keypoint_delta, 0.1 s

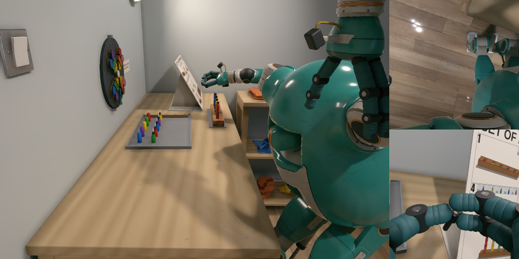R 39 258 1405, -90 17 40, 32 -37 87, 0, tips 0 -11 129, 12 4 129, -12 9 131. L 238 132 433, 0 100 0, -25 0 97, 126, tips 0 75 145, 12 -74 147, -12 -74 147. Base. Camera 441, 0 35 94, 100 0 0

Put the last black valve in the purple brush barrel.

R539497530489485468482487461t500504498i500500500m500494497 L500500500 B500500500
